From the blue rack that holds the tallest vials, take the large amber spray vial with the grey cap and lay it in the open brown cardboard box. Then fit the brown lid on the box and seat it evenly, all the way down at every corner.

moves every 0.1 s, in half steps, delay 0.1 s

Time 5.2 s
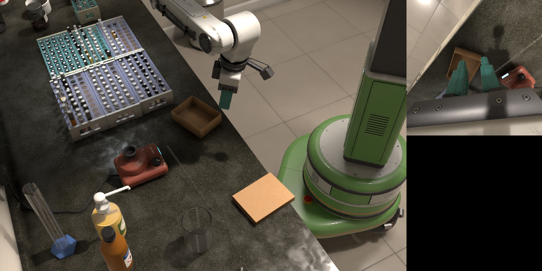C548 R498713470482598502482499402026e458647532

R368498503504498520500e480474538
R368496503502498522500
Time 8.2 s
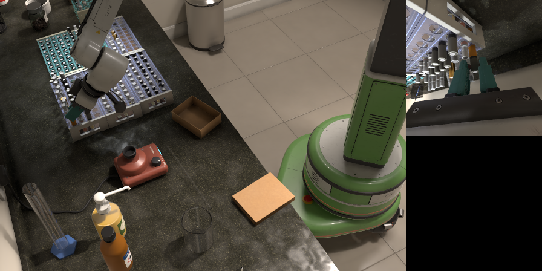C548 R393724477436576508488500401021e453644545

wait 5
R500498500500500500497
hold
hold
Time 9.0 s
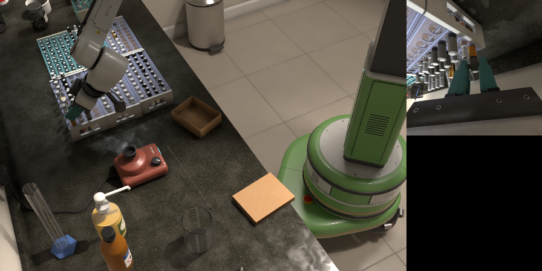C548 R393724477436576507488500401021e453644545

R502498500500500500497
R502500500500500500497
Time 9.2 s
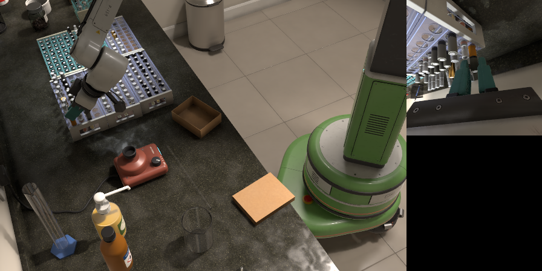C548 R393724477436576507488500401016e453644545

R500500500500500500497
R500500500500500500497
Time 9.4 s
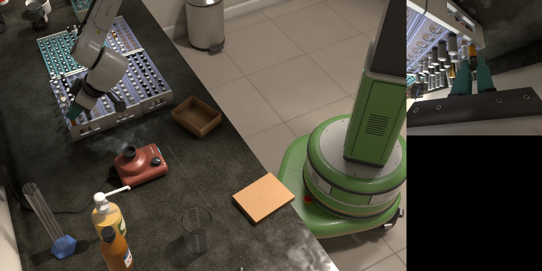C548 R393724477436576507488500401014e453644545

hold
hold
hold
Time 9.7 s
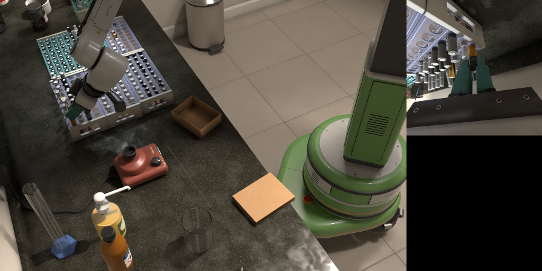C548 R393724477436576507488500401014e453644545

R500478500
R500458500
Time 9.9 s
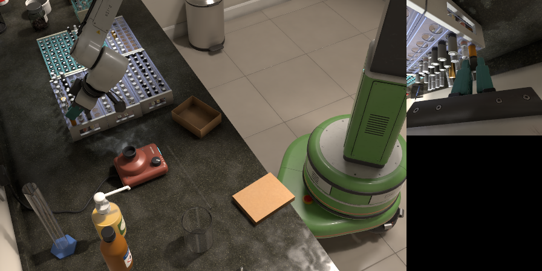C548 R393724477436576508488500401013e453644545

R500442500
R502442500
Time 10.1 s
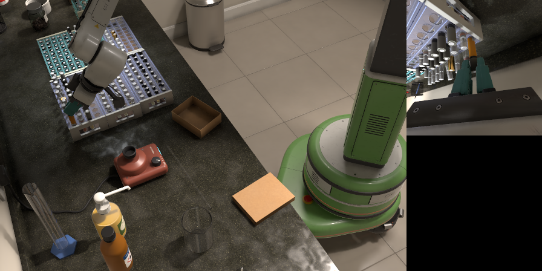C548 R393718477436576507488500401014e452641546

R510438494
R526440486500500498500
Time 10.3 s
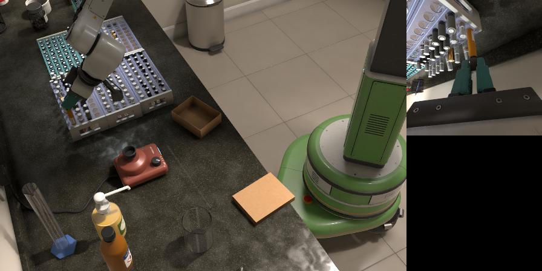C548 R394712477436576507488500401014e451637547

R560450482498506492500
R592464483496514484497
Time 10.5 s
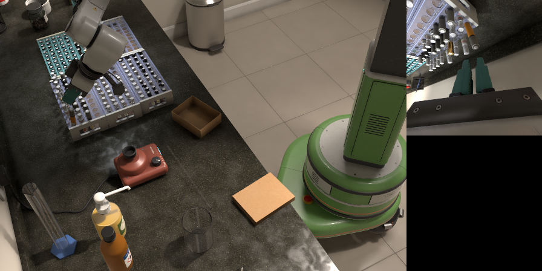C548 R397706475437577507488500401012e451633547

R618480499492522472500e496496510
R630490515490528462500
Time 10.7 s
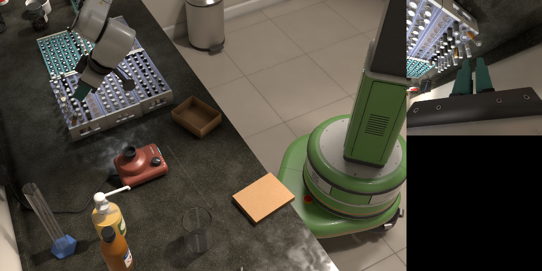C548 R411702474445583510480498402012e451630548

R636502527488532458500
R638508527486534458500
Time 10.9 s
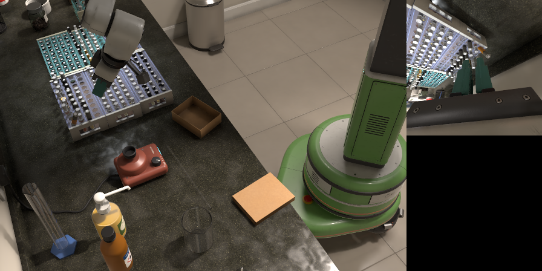C548 R422702476456589511472498404011e450631549

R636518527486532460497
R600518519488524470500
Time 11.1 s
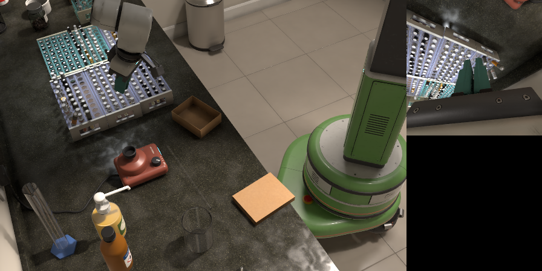C548 R436703479470595510460497408004e450633553

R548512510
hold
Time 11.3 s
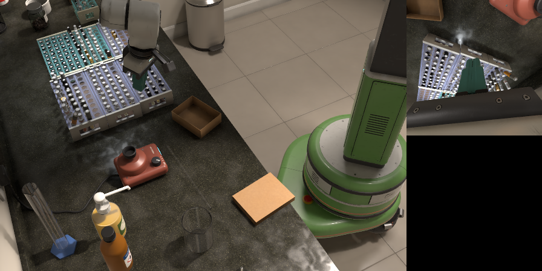C548 R445705480479597508454498411000e449637557

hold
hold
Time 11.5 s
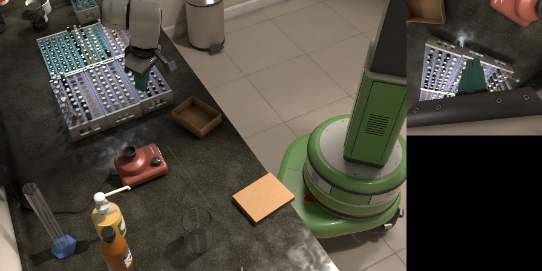C548 R446705481480598508453498412000e449637557

R478500494494508498526
R454502488488516494500
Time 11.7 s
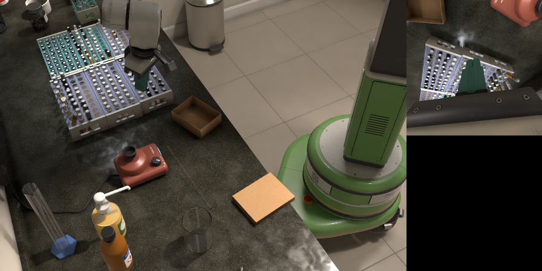C548 R445705480480598508453498412000e449637557

R426506482480528490500
R406510475474534488500
